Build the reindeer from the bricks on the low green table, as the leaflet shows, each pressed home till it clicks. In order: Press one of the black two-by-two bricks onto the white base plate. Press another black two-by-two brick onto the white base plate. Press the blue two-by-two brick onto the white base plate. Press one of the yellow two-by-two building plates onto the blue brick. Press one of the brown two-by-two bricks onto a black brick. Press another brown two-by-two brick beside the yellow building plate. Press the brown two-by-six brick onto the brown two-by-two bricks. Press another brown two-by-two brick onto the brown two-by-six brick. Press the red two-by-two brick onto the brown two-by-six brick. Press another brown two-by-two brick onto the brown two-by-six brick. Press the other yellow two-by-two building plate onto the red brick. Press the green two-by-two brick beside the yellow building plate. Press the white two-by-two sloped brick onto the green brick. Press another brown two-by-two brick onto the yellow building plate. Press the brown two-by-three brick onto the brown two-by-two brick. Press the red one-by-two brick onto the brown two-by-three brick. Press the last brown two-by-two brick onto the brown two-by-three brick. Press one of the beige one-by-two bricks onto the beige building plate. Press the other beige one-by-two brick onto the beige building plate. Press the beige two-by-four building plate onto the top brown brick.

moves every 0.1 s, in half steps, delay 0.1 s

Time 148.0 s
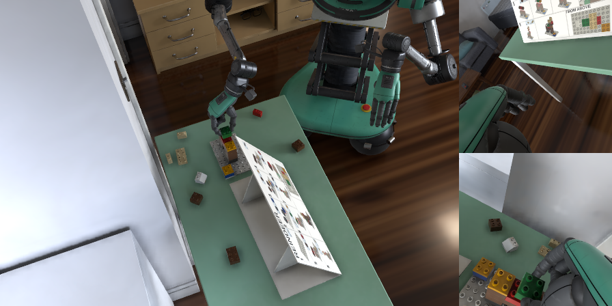C557 R468855498509597476406500465014t515527624i515566625m507545562r489543556l478541551e466808603 L589848508500600501528500596096t515512623i521394624m504394625r487393622l472396602e652860554

R500508494500496500500
R501514489
R499514490500496503500
R500508494
R502506499500500500500e502494499
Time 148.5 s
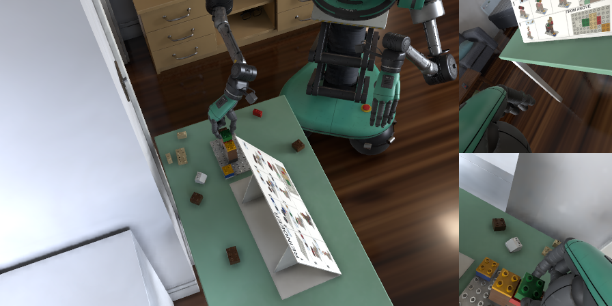C557 R468858496509597476407499462014t515527624i515566625m507545562r489543556l478541551e467809601 L589849508500600501528499596096t515512623i521394624m504394625r487393622l472396602e652860554

R502504499
R502504499
R500504500
R501510502
R500516503
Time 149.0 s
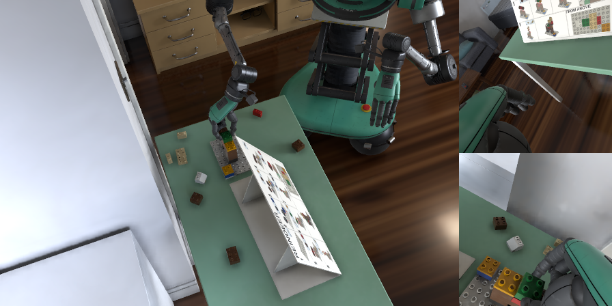C557 R468859496509597476407500463014t515527624i515566625m507545562r489543556l478541551e467808601 L589848508500600501528500596096t515512623i521394624m504394625r487393622l472396602e652860554

R500522500
R500526500t503539482i508461480r500501500
R500524500
hold
hold
R498514501t501521493i504478493 L481500508e499492493
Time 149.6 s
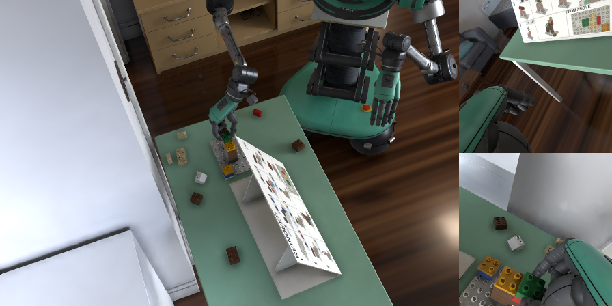C557 R468860496509596475407499463014t515527624i515567625m507545562r490543556l478541551e467809601 L590848508499600500528500596096t515512623i521394624m504394625r487393622l472396602e652860554

R498506501t500499500i500499500 L461500523e497482484
R500502500i500501500 L439500537e493470474
R500500500t500499500i500502500 L427500547e488460468
Rt500499500i500502500 L424498550e480454467
R501492502t500498500i500502500 L428498548e474458470
